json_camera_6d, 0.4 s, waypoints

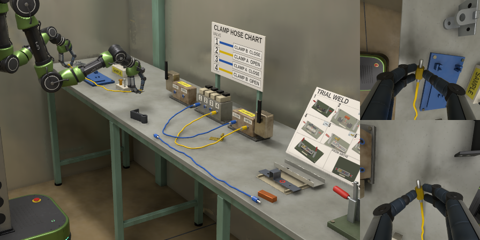R -205 -153 2951, 24 89 40, -63 45 -63, 10, tips 0 -14 143, 12 13 146, -12 13 146. L -654 -327 3446, 15 86 50, 80 -40 45, 10, tips 0 13 144, 12 -14 147, -12 -15 147. Base. Camera 976, 0 -94 -35
{"right": {"position": [-0.205, -0.153, 2.951], "rotation": [0.737, 0.101, -0.668, -0.633, 0.449, -0.630], "gripper": 0.010, "thumb": [0.000, -0.014, 0.143], "index": [0.012, 0.013, 0.146], "middle": [-0.012, 0.013, 0.146]}, "left": {"position": [-0.654, -0.327, 3.446], "rotation": [-0.585, -0.326, 0.743, 0.797, -0.403, 0.450], "gripper": 0.010, "thumb": [0.000, 0.013, 0.144], "index": [0.012, -0.014, 0.147], "middle": [-0.012, -0.015, 0.147]}, "base": [0.000, 0.000, 0.000]}

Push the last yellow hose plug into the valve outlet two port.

{"right": {"position": [-0.243, -0.208, 2.911], "rotation": [0.748, -0.124, -0.652, -0.415, 0.679, -0.606], "gripper": 0.000, "thumb": [0.000, 0.012, 0.129], "index": [0.012, -0.011, 0.135], "middle": [-0.012, -0.009, 0.135]}, "left": {"position": [-0.635, -0.395, 3.429], "rotation": [-0.483, -0.436, 0.759, 0.790, -0.590, 0.163], "gripper": 0.000, "thumb": [0.000, -0.013, 0.130], "index": [0.012, 0.012, 0.134], "middle": [-0.012, 0.010, 0.134]}, "base": [0.001, -0.001, 0.000]}
